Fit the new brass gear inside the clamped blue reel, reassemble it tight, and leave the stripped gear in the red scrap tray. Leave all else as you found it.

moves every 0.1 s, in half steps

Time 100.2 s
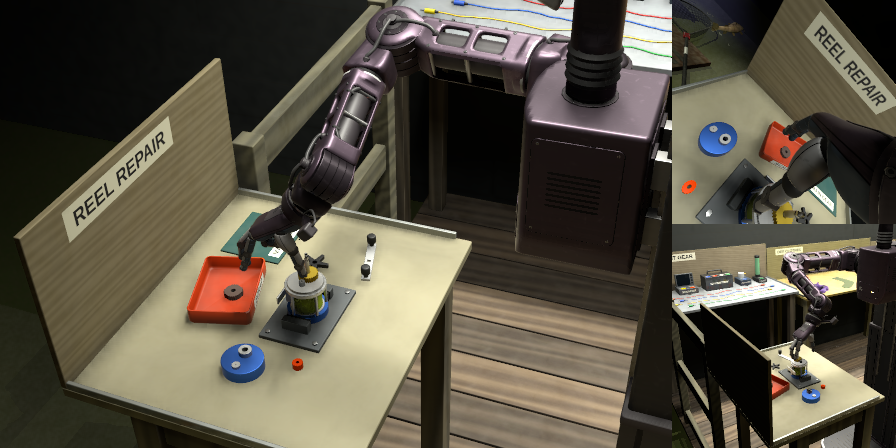C537 R465732535500600499405501532081t513491604i520588605m506588605r492533555l482533550e518661583

R436506418500506502500r500501501
R445520425500506502500
R454538440500506502500e480564434
R468560459500506502500e493592450
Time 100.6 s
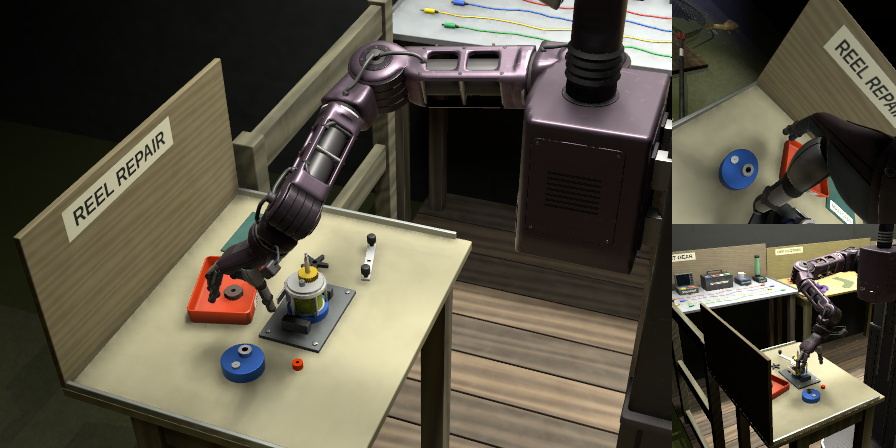C537 R453737519500600500407500536081t513491604i520588605m506588605r492534556l482533550e511667566

R482580476500506500500e507610463
R493588489500506500500e515608468
R500586496e522594476
R502566500500504502500e521568484
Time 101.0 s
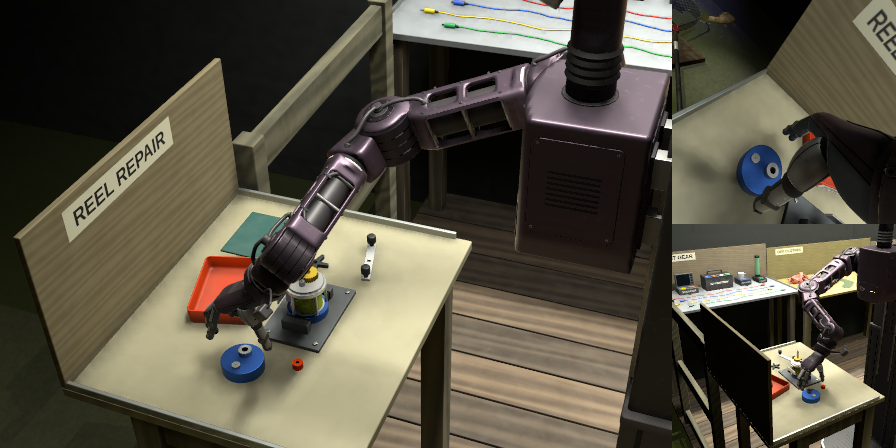C537 R451751517501600499408501539081t513491604i520588605m506588605r492534556l482533550e513687559

R502544502e515544491
R502520502e508522495
hold
R502500500
hold
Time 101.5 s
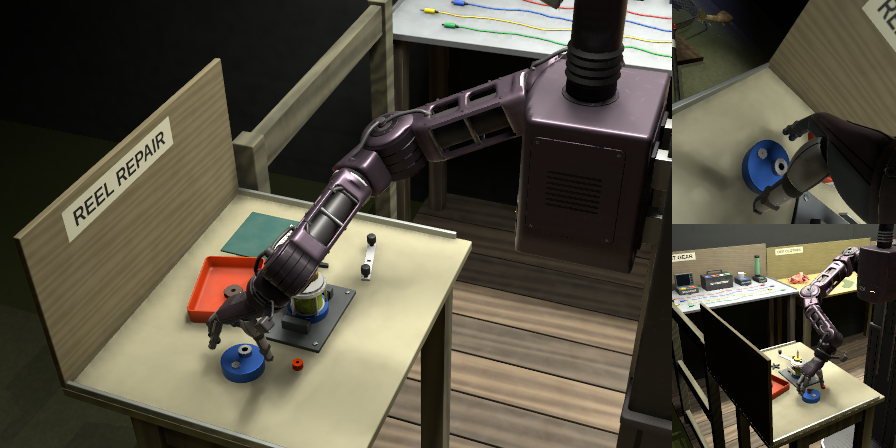C537 R451757517500600499408501540081t513491604i520588605m506588605r492534556l482533550e515693558

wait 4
R500500500
hold
hold
hold
R502506500
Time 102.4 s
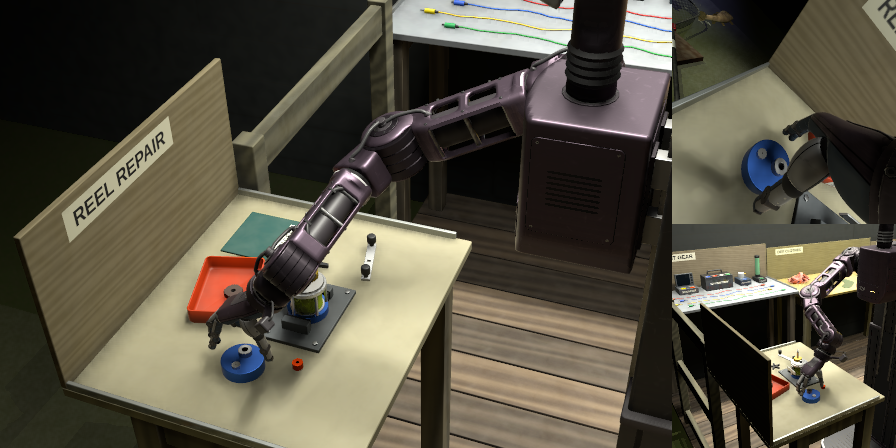C537 R451757517500600499408501540081t513491604i520588605m506588605r492534556l482533550e515693558

R502512500e506516497
R502520500e509524493
R502524500e511526491
R502524498502498502500e509522491
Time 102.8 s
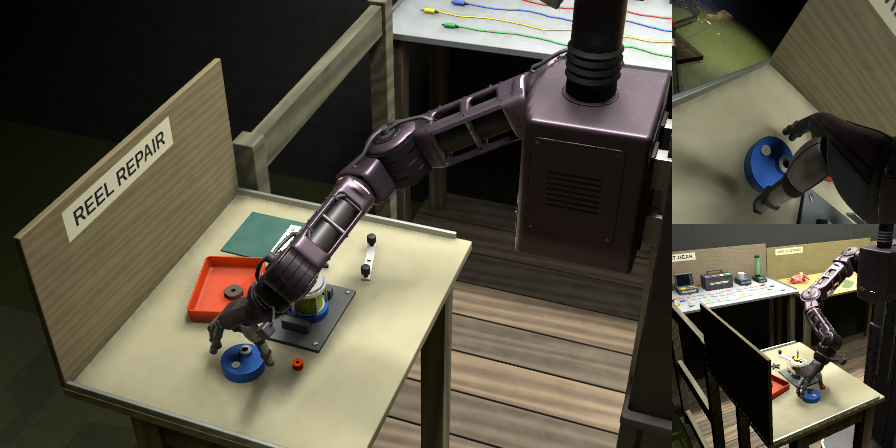C537 R451760517500600499409501540081t513491604i520588605m506588605r492534556l482533550e517697557

R502518498e507520493
R502510498500500500500
hold
hold
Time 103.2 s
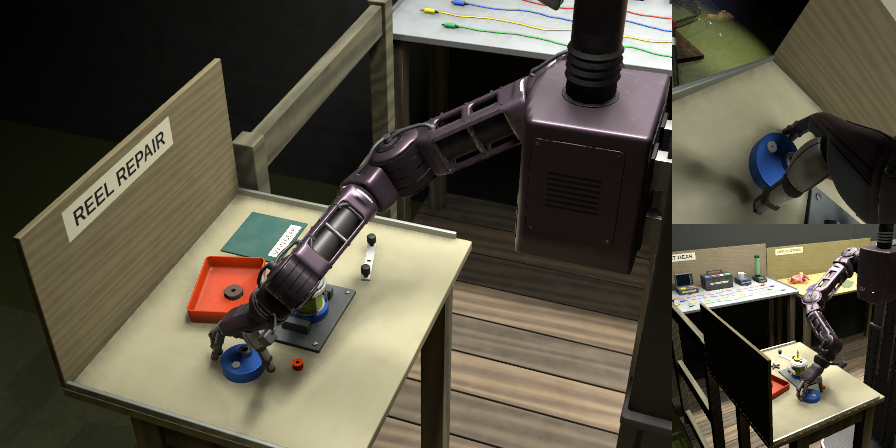C537 R451764517500600500408500540081t513491604i520588605m506588605r492534556l482533550e518700556

Rt500507501i500495501m500496500
Rt500508501
Ri500495500m500495500e506508497
Rt499505500i500496500m500495500
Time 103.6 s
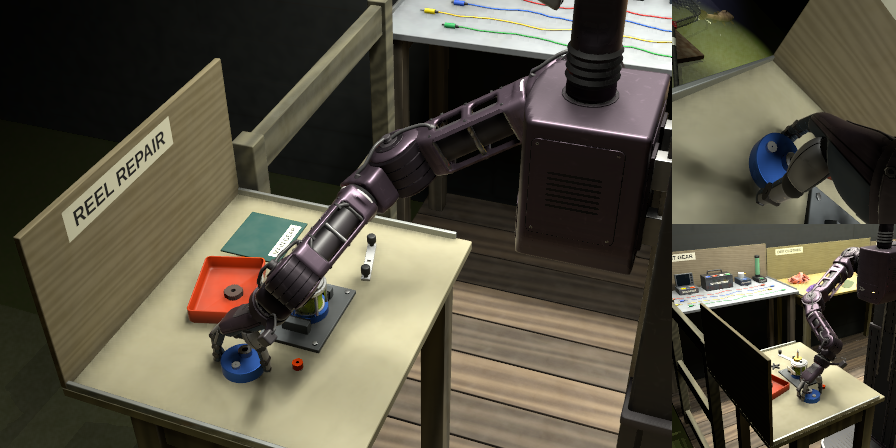C537 R451764517500600500408500540072t513499605i520582606m506584605r492534556l482533550e518700556

R502502500t499504500i500497500m500495500
Rt500504500i500496500m500495500
Rt500499500i500501500m500495500
Rt500505500i500499500m500498500
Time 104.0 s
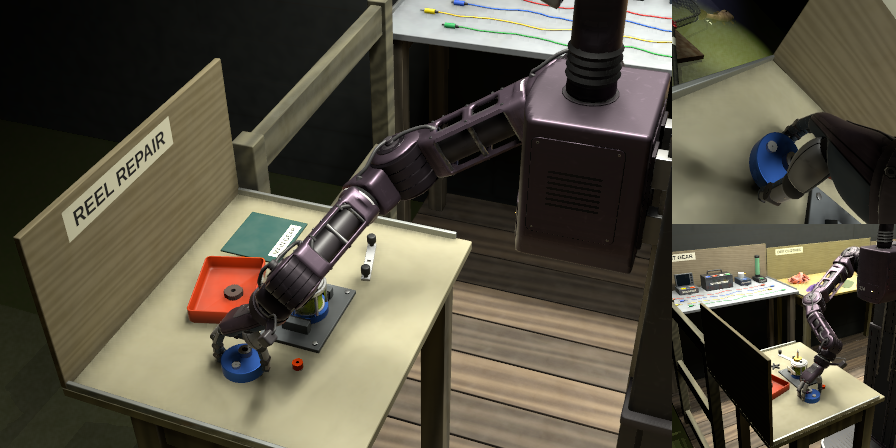C537 R451764517500600500408500540066t513500604i520580605m505579605r492534556l482533550e518701555

Rt500515500i499495501m500495500r500500498l500500498
Rt501524499i499490501m500492499
Ri499490501m500490499r500500497l501500498
Rt501522498i499488500m500488499l501501498
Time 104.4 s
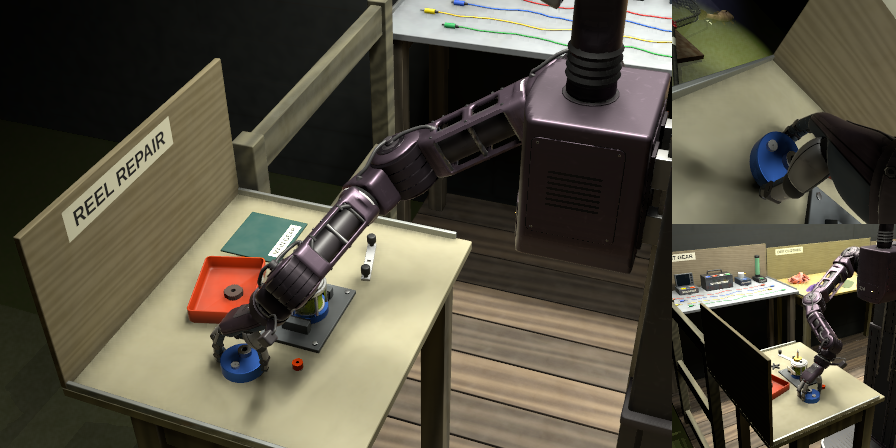C537 R451764517500600500408500540063t513504605i520580606m505579605r492534553l482533548e518701555

Rr500500498
Rr500500498l500500498
Rr500500498l500500498
hold
Rr500500498l500500498
hold
Rr500500498l500501499
hold
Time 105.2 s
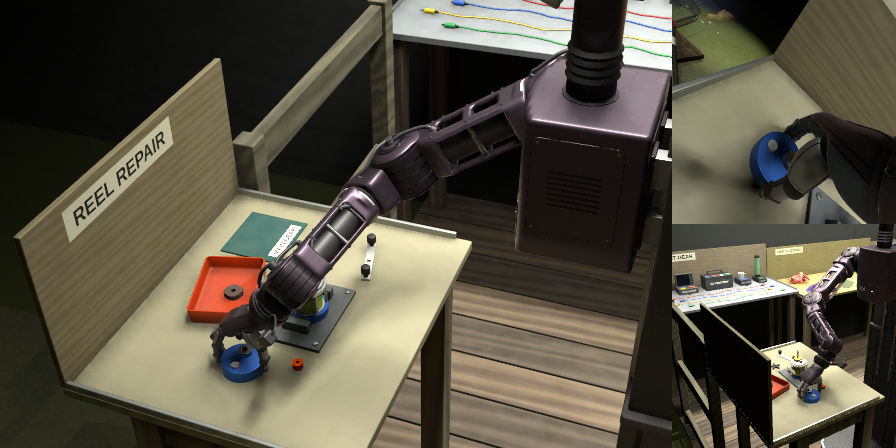C537 R451764517500600500408500540063t513503604i520579605m505579605r492534549l482534544e518701555

R500492498
R500482498r500501499l500501499
R502464500
R502442500
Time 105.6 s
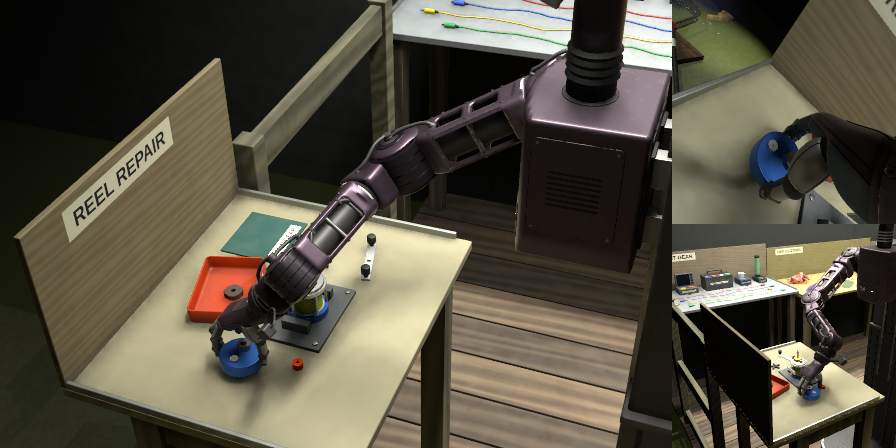C537 R451761517500600500408500540063t513503604i520579605m505579605r492535548l482535543e518699557

R502418500
R502400500r499501499e479442530
R509396507e475418538
R520404518e478402546
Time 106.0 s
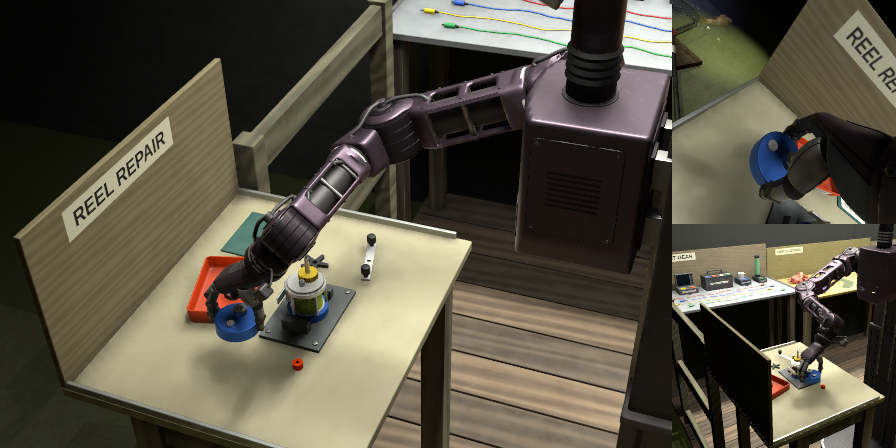C537 R452740518500600500408500540063t513503604i520579605m505579605r491535547l482535543e514689563

R533420535e492400559
R547438550e504406568
R558458563500500500500e519412577
R567478574e529412578
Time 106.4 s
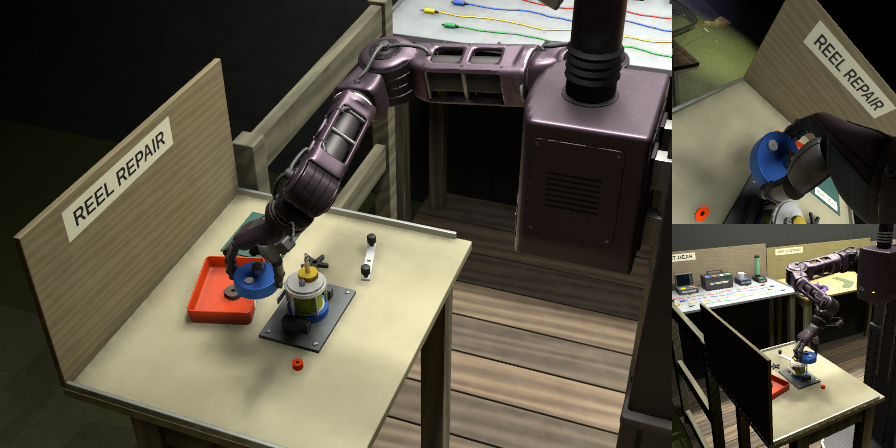C537 R461729529499600500408499540063t513503604i520579605m505579605r491536547l482535543e515670576

R572492578
R572498578
R561502567e534426545
R547506552e522426524
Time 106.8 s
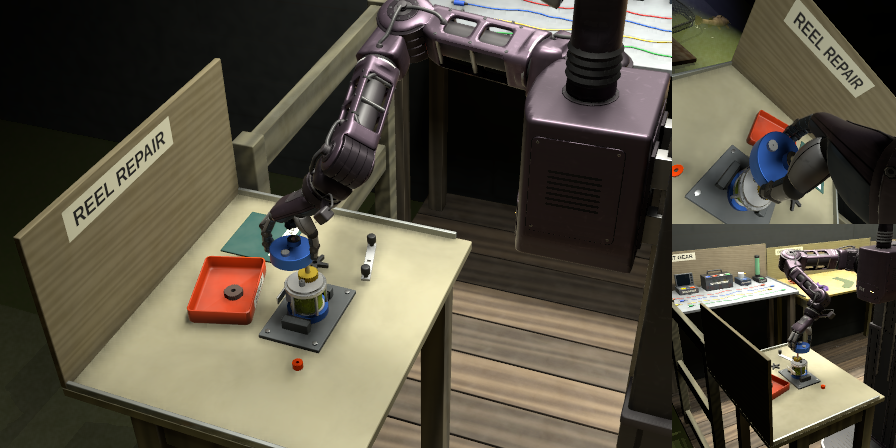C537 R473729542499600499408499539063t513503604i520579605m505579605r491536547l482535543e522659590

R529512531502500498500t500522498i500489501r500501500
R515526513
R506530503
R502524500
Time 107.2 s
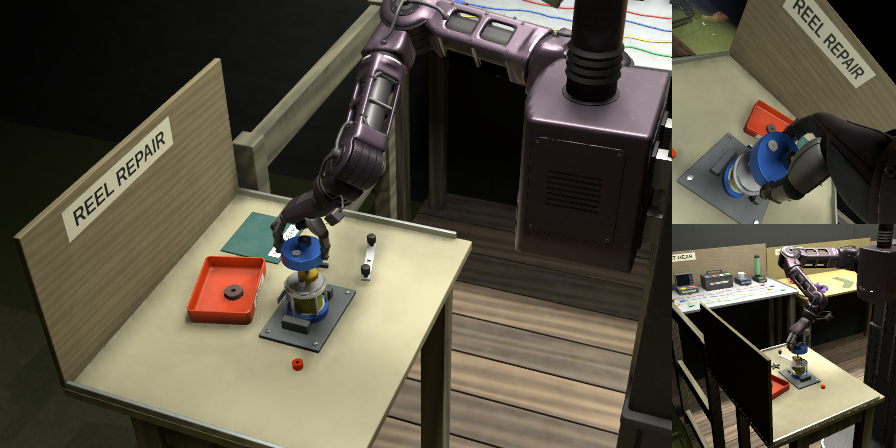C537 R477734547500600500408500539063t512504604i521579605m506579605r491536547l482535543e524656592

R500512496
R500504496
hold
hold
R502500498
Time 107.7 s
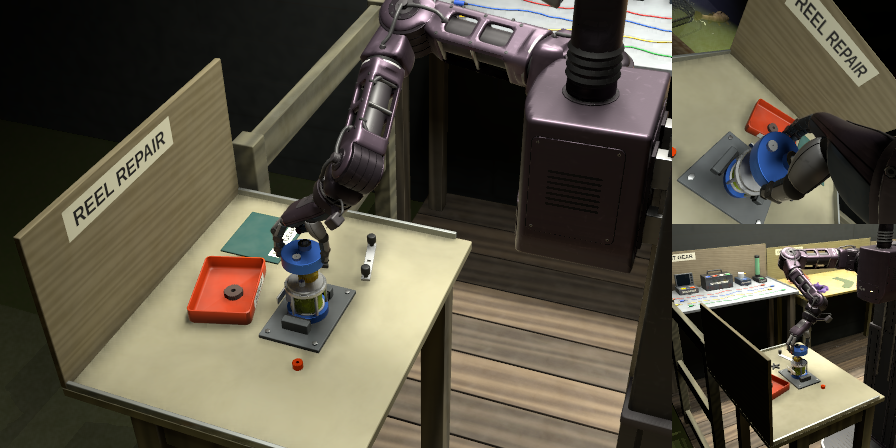C537 R477735547500600500408500539063t512504604i521579605m506579605r491536547l482535543e524658592

R502504498
R502508496500498500500
R502508496
R502508496
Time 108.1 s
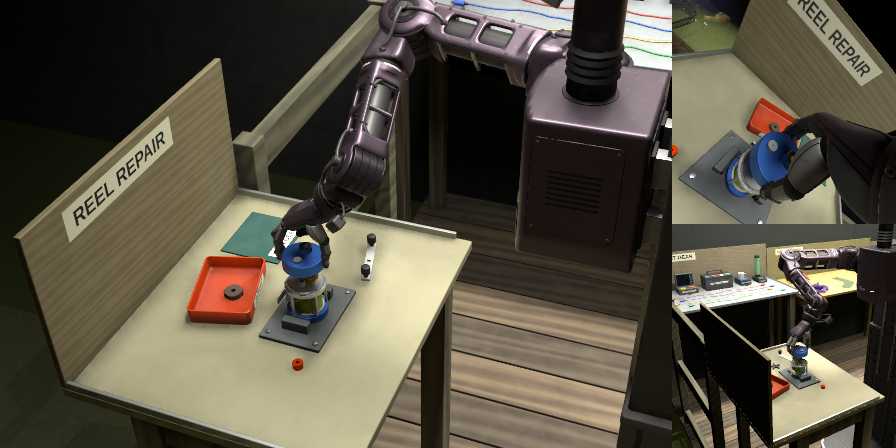C537 R477736547500600500408500539063t512504604i521579605m506579605r491536547l482535543e524659592

R502508498
R500508498
R500508498
R502506498t502522499i498489501
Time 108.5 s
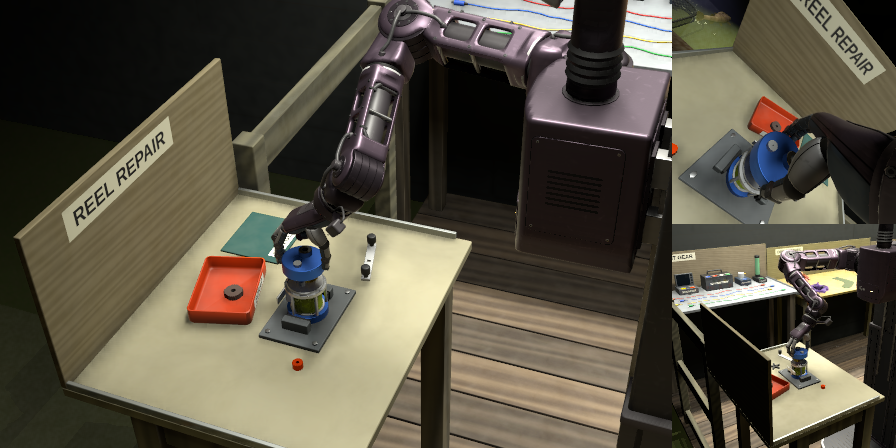C537 R477738547500600500408500539063t512504604i521579605m506579605r491536547l482535543e524660591

R502506498
R502508498
R502510496
R502510496
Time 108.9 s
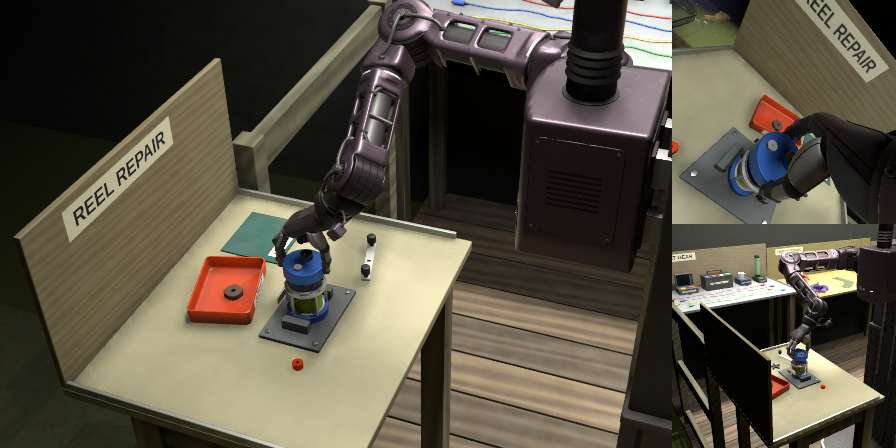C537 R477740547500600500408500539063t513503605i520579606m505579605r491536547l482535543e523662591

R500510498
R500512498
R500512498
R502512498e494504497
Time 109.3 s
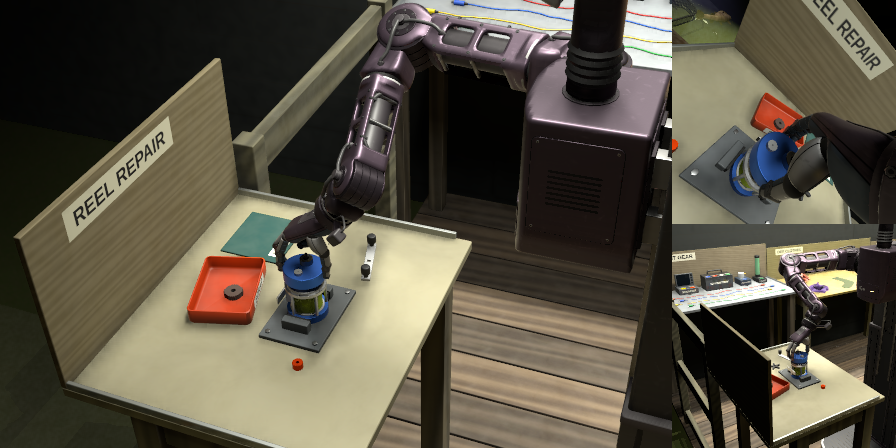C537 R477743547500600500408500539063t513503605i520579606m505579605r491536547l482535543e523664591

R502510498
R502510496
R500510496
R502512498
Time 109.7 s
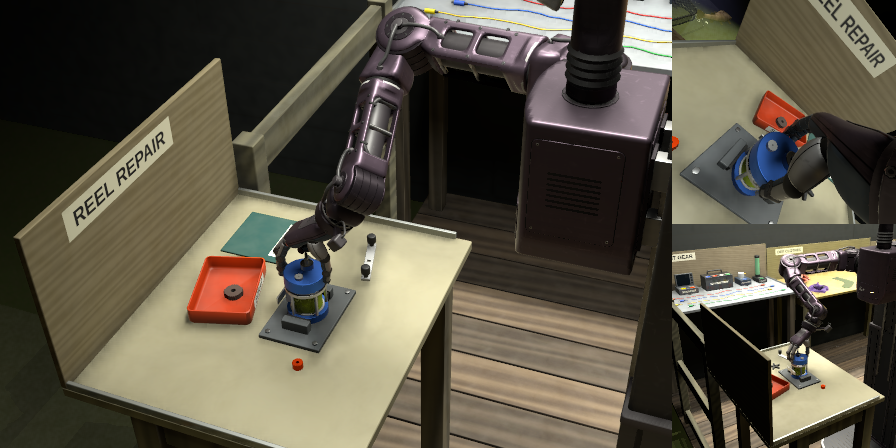C537 R477745547500600500408500539063t513503605i520579606m505579605r491536547l482535543e523665590

R502508498
hold
R500500498
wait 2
Rt500516500i500491501m500491500
R500498498t500506500i500497500m500497500
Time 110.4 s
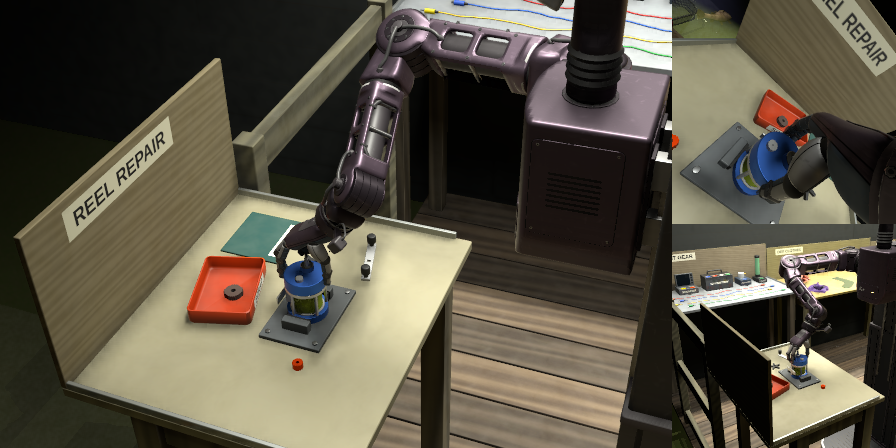C537 R477746547500600500408500539063t513503605i520579606m505579605r491536547l482535543e523666590

Rt500499500i500501500m500501500
R500494498t500497500i500504500m500503500
R502484498t500496500m500505500
R502470496i500498500m500500501r500498508l500498507
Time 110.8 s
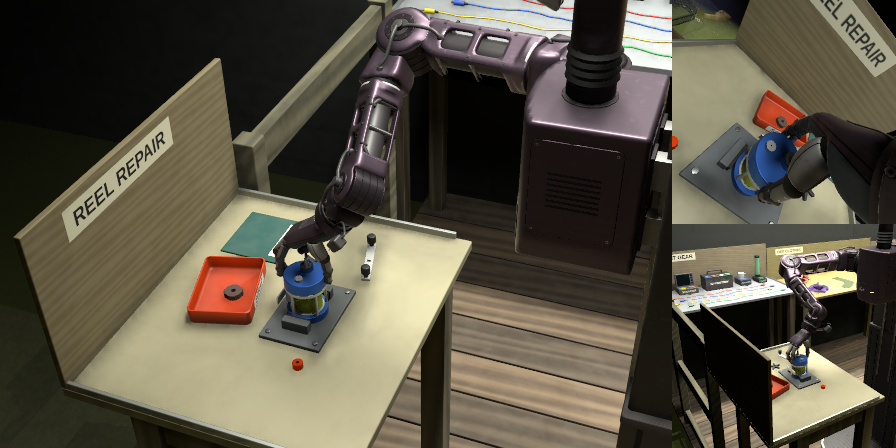C537 R477745547500600500408500539070t512500605i520583606m505582605r491536547l482535543e523665591

R502452496t500499500i500493500m500499500
R502438500t500505500i500499500m500497500e509448511
R501440514t501514501i499498501m500494500r500500501l501500501
R503456528500498500500t500504500i500496500m500495500r500500501l501500501
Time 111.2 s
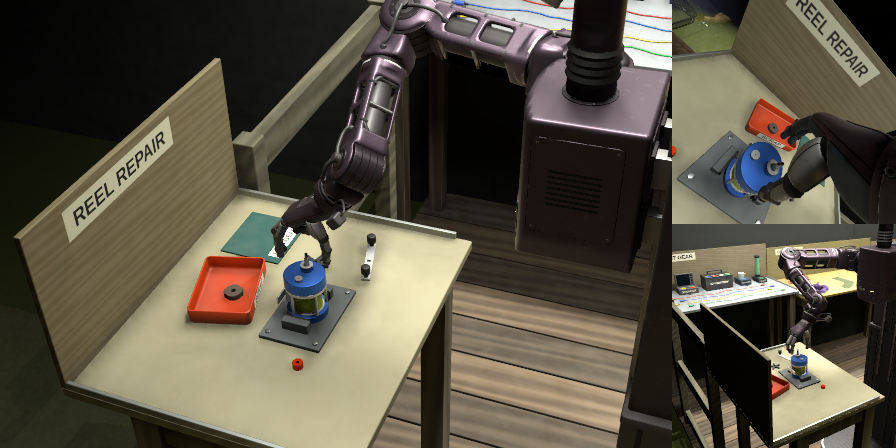C537 R477735547500600500408500538066t513501605i520579606m505580605r491534555l482533549e525657592

R505478554t500502500i500497500m500495500
R508492580500496500500m500497500
R507500598t500498500m500500499e561490554
R508508602500496500500t500507500i500498500m500496500r500500499l500500499e570504558
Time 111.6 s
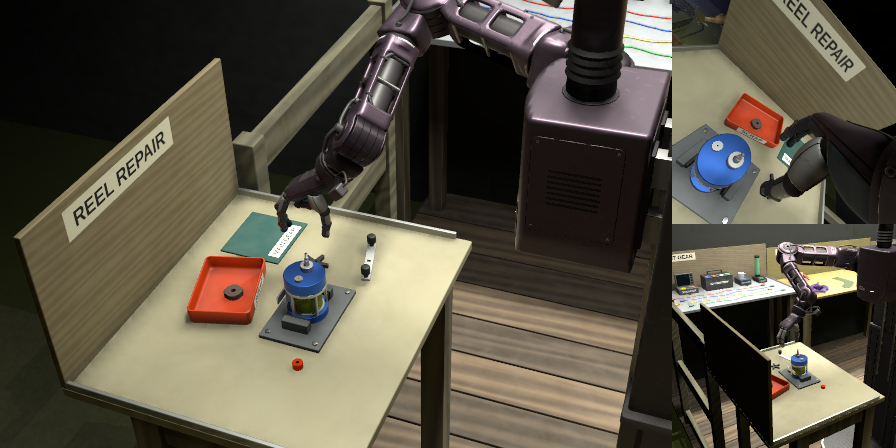C537 R478732563500600500407500537058t513505605i520576606m505575605r491534555l482533550e534654602

R506522590500496500500t500500499m500499500r500499500l500499500e563526550
R507542574500496500500i500498499
R505566550502496500500
R503586528502496500500t500498500
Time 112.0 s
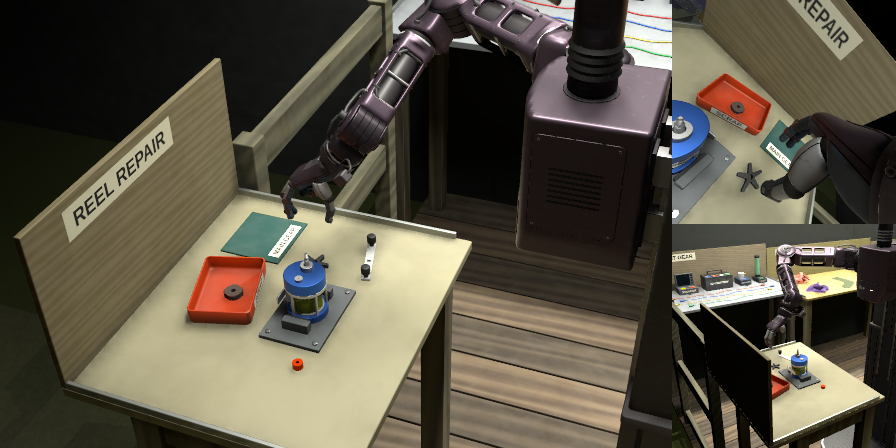C537 R478739578500600500406500534055t513506604i520574605m505573605r492533555l482532550e544660610

R501594512l500501500e504576500
R500588502500498500500e501578494
R502568498e499558492
R502542498500498502500e497534492
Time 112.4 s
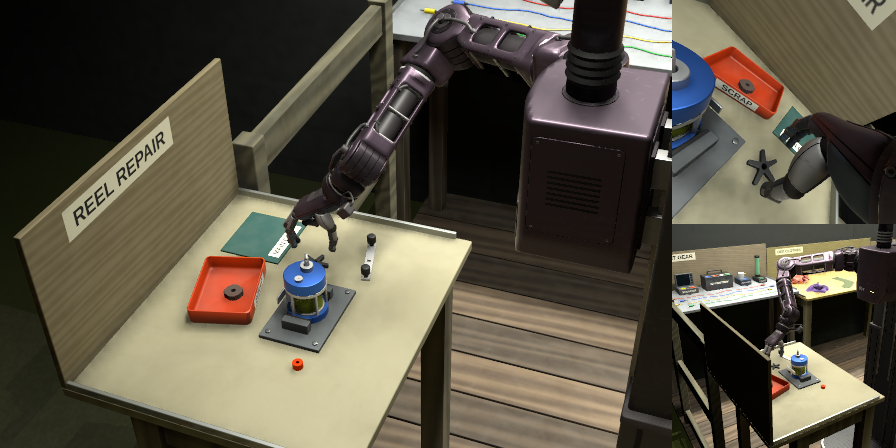C537 R478757580501600500405501532056t513505604i520574605m505574605r492533555l482533550e543674609

R502520498
hold
hold
hold
R502510496
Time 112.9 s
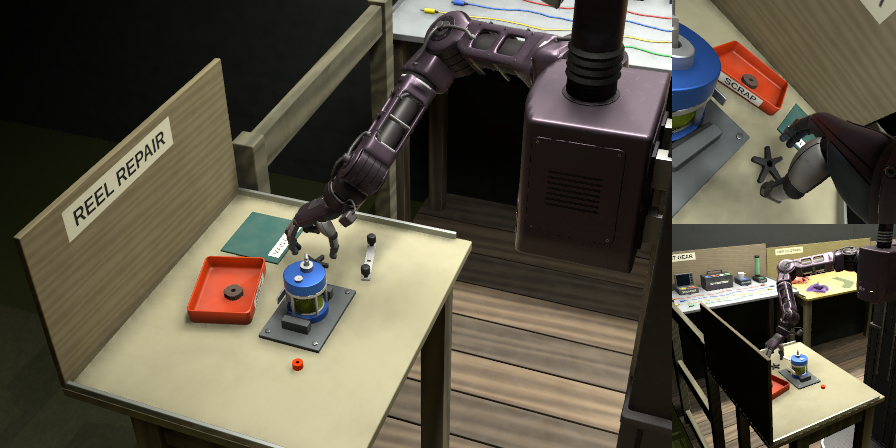C537 R479759580500600500405500532056t513505604i520574605m505574605r492533555l482533550e543676608

R504522496
R504528496
R502524498
R500516498
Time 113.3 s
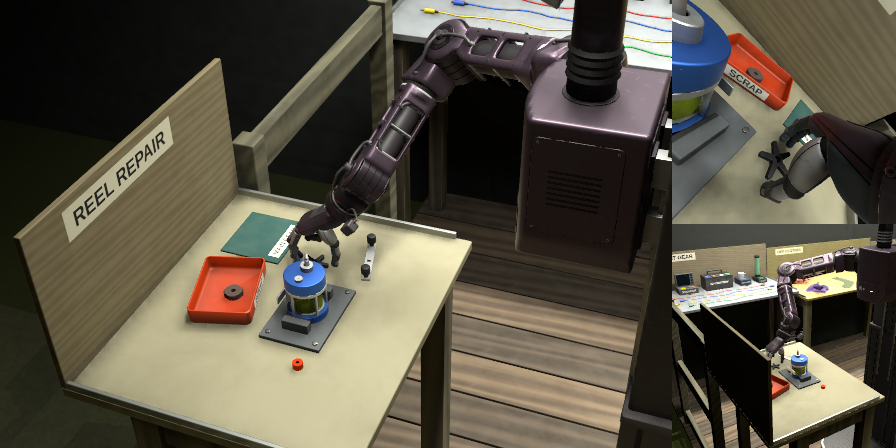C537 R479764580500600500405500532056t513505604i520574605m505574605r492533555l482533550e543680607

hold
hold
Rt500505500i500494500m500495500
hold
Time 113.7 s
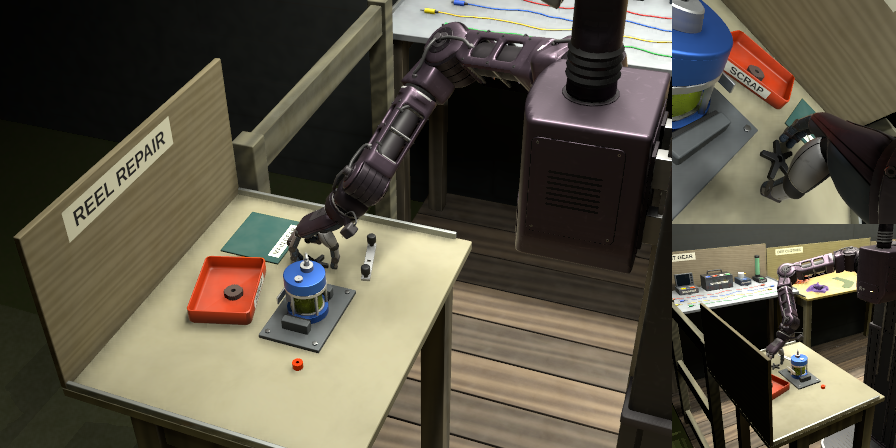C537 R479765580500600500405500532051t513507604i520571605m505571605r492533555l482533550e543680607

R502500498t500505500i500494500m500495500
Rt500505500i500495500m500495500
Rt500505500i500495500m500495500
Ri500495500m500495500
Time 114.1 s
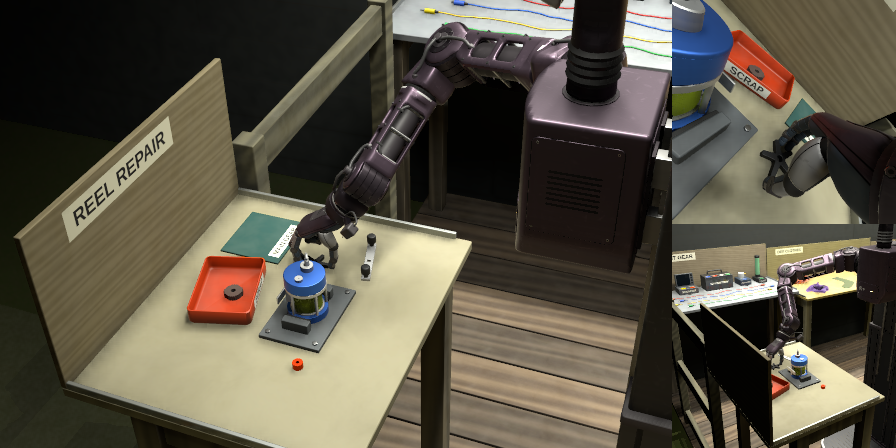C537 R479765580500600500405500532042t513511605i520565605m505567606r492533555l482533550e543680607

Rt500502500i500499500m500499500
Rt500507499i500499500m500497499r500501499l500500499
Rt501512499i500497500m500496499r500500497l501500498
Rt501511499
Rt501511499i500494500m500494499r500500498l501500498
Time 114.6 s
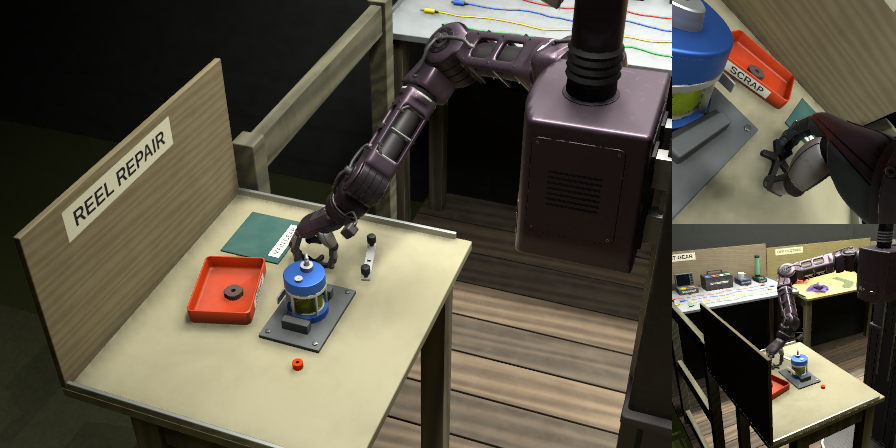C537 R479765580500600500405500532041t513513604i520566605m506566605r492534554l482533549e543680607

Ri500493499r500500498l500500498
Rr500500498l500500498
Rm499494499r500500498l500500498
hold
Rr500500498l500501498
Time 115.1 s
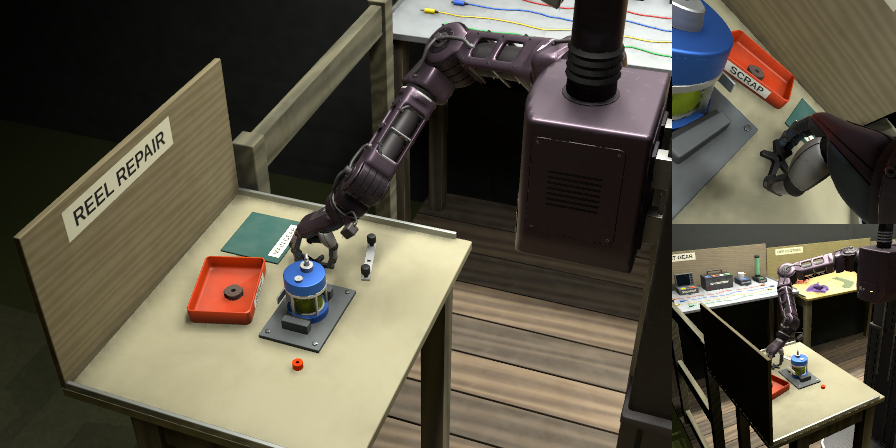C537 R479765580500600500405500532040t513512605i520564605m506565605r492533550l482533545e543680607

hold
hold
R500488498i500495500r500501498l500501498
R500472498
R500446498500498500500e503458512
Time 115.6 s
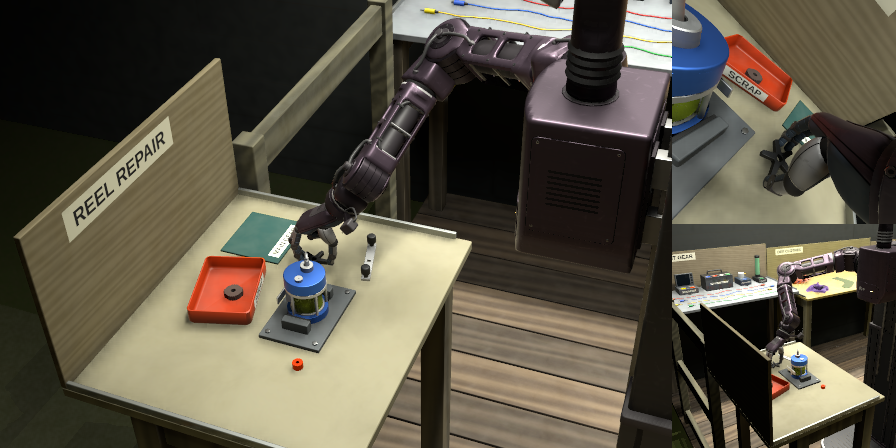C537 R479762580500600500405500532040t513512605i520565606m506565605r492534548l482535543e544679608

R500422498
R502402498502498500500i500495499r500501500
R502392496502498498500
R500394484500496498500
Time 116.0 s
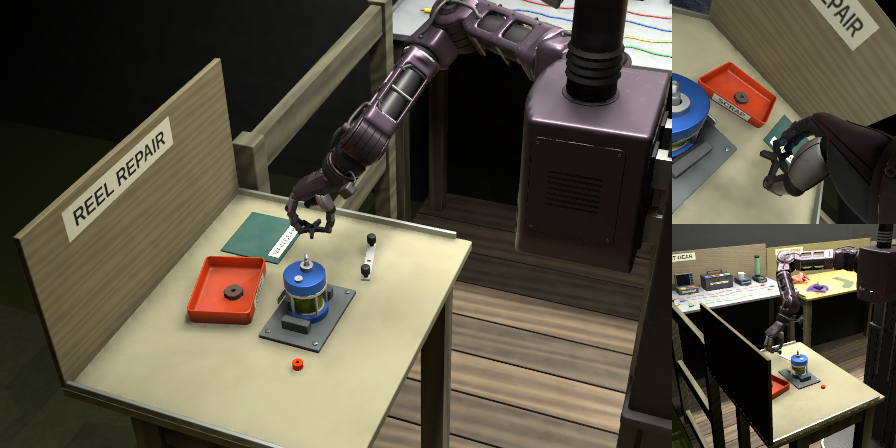C537 R479742580500600500405500530040t513512605i520564605m506565605r492535547l482535543e546667611

R499406470e500432500
R497426448500496500500m499495499r499501499
R495448426
R495472406500498500500
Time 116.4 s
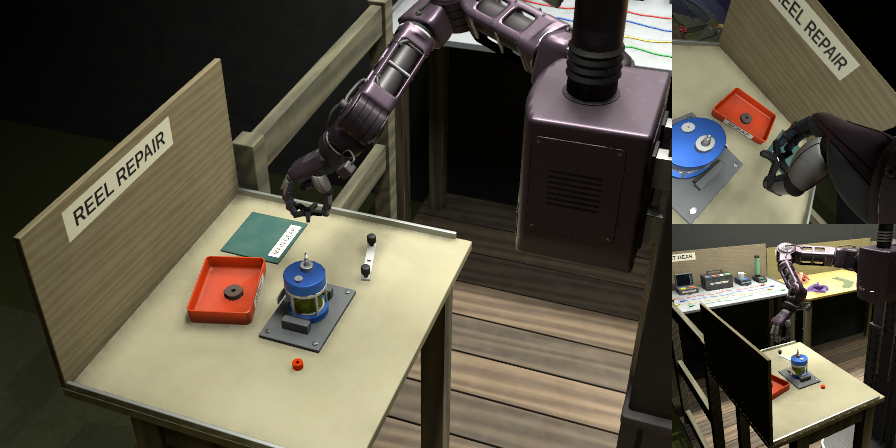C537 R478729568500600500404500528040t513512605i520564605m506565605r491536547l482535543e543657609

R494488396500496500500e440498457
R497496404e439500451
R496500420
R499510448
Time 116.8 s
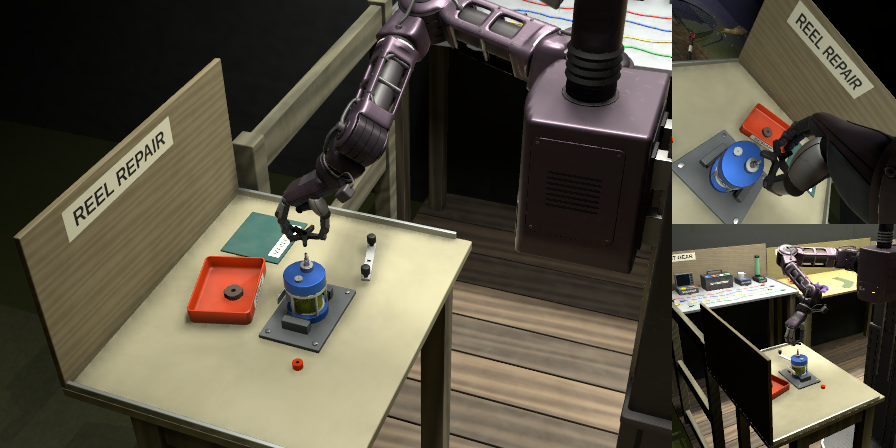C537 R478728552500600500404500526040t513512605i520564605m505565605r491536547l482535543e532656600

R502518474
R501520490
R500516498
R500510498
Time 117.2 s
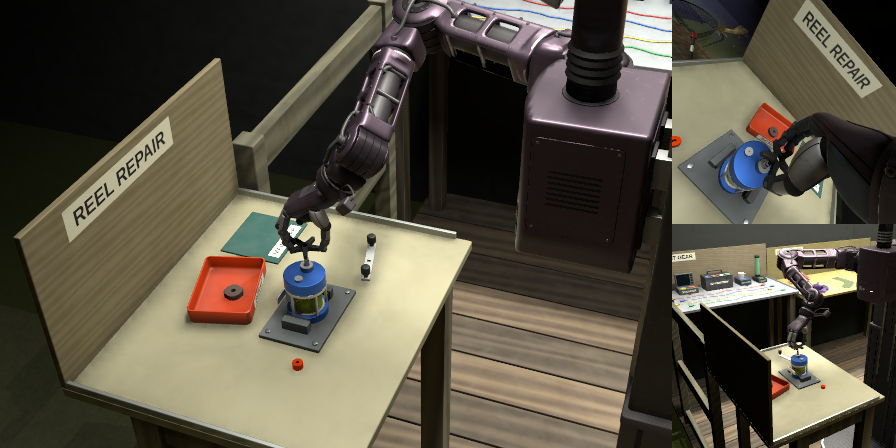C537 R478732549500600500404500526040t513512605i520564605m505565605r491536547l482535543e529660598

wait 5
R500498496
hold
hold
hold
R502502498
R502506498
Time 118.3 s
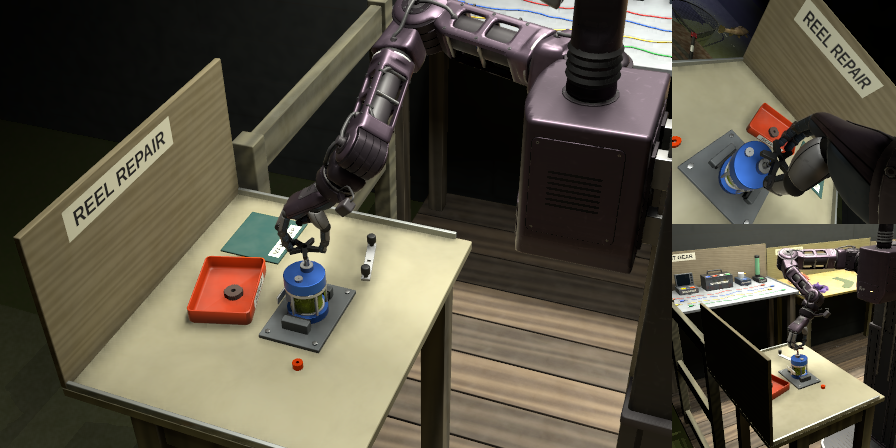C537 R478732549500600500404500526040t513512605i520564605m505565605r491536547l482535543e529660598

R502508498
R502508498
R502508498
R502508498
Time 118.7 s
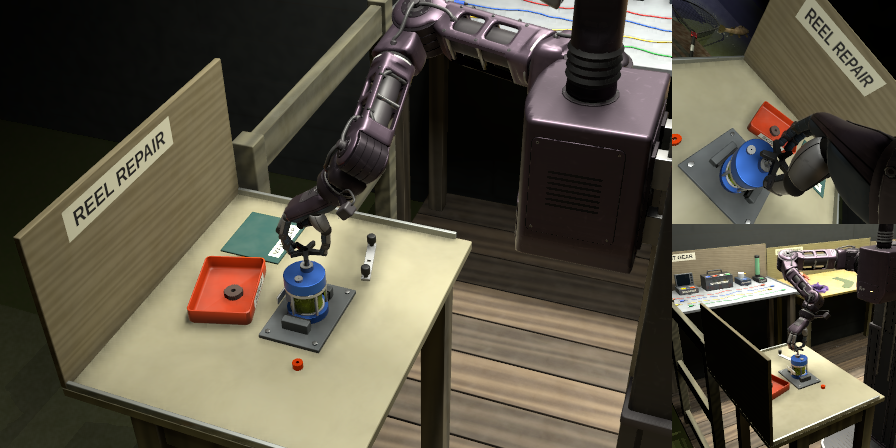C537 R478734549500600500403500526040t513512605i520564605m505565605r491536547l482535543e529661598

R502508498
R500506496
R500506496
R500504496
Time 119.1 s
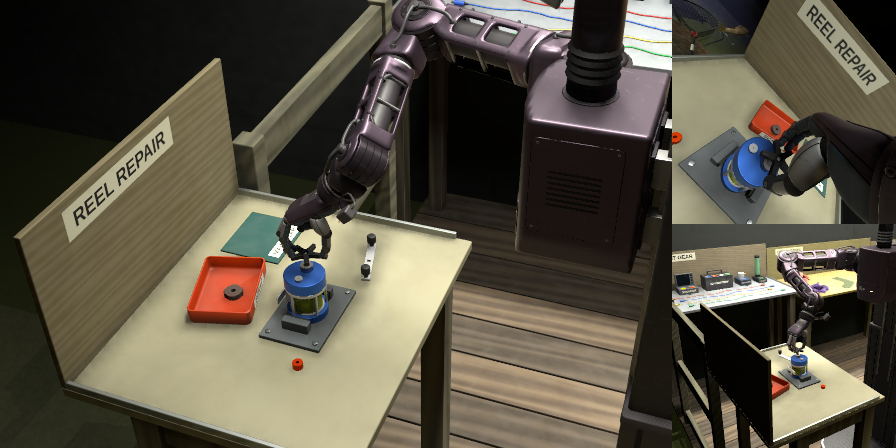C537 R478736549500600500404500526040t513512605i520564605m505565605r491536547l482535543e529663598

R502506498
R502508498
R500512498
R500512498
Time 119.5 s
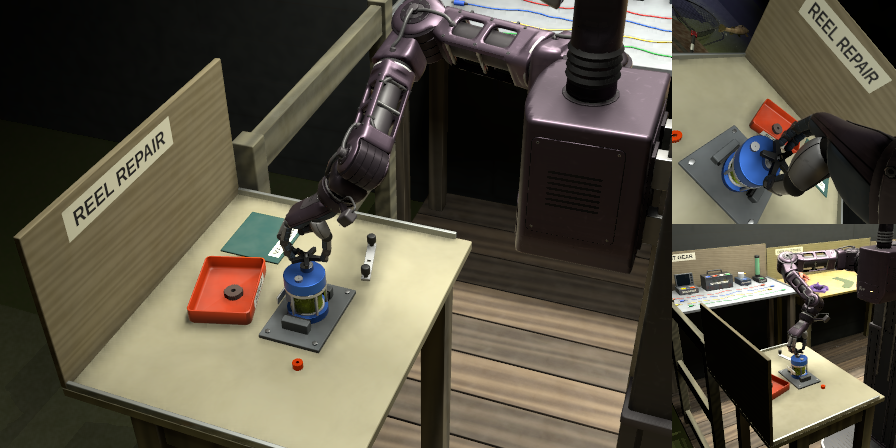C537 R478737549500600500404500526040t513512605i520564605m505565605r491536547l482535543e529664598

R500510496
R502506496
hold
hold
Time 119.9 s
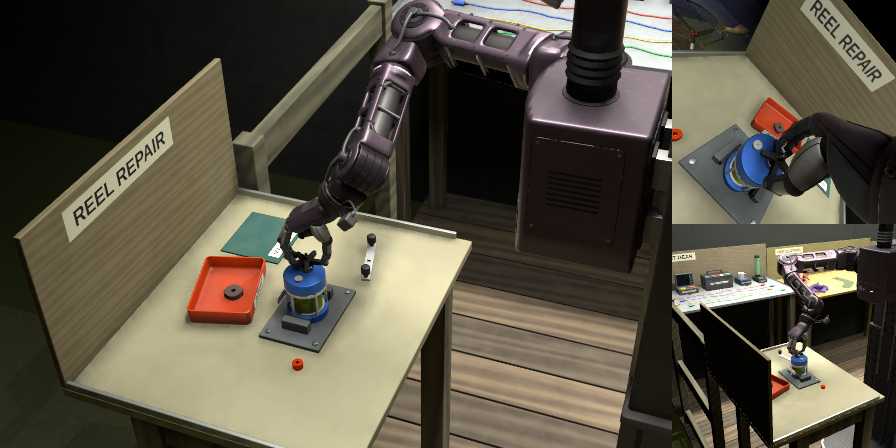C537 R478739549500600500404500526040t513512605i520565605m506565605r491536547l482535543e529665598

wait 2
Rt500507499i500497499m500497499
R500498498t500502500i500499500m500499500
Rt500498500i500501500m500502500
Rt500496500i500504500m500504500
Rt500494500i500507500m500507500r500500501l500500501
Rt500493500i500509500m500507500r500500503l500499503
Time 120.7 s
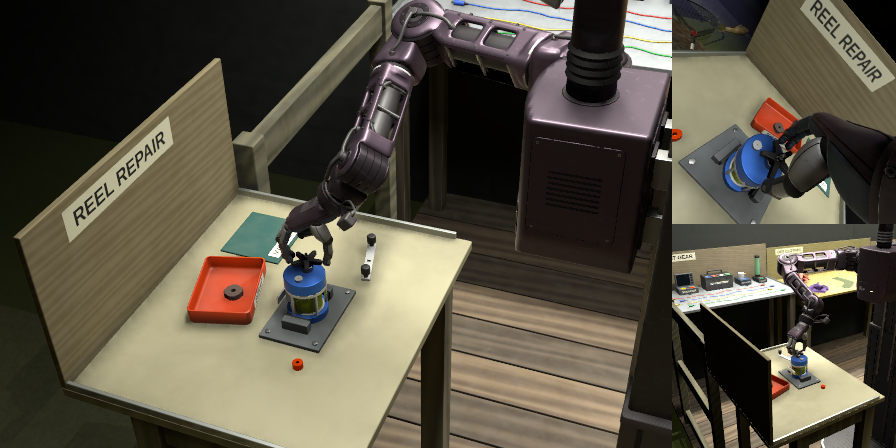C537 R478739549500600500404500526051t513507605i520570605m506571605r491536547l481535543e529665598

Rt500496500i500505500r501497504l501497503
Rt500499500r500499505l500499503
Rr500500502l500500502
R502500500r500500502l500500502
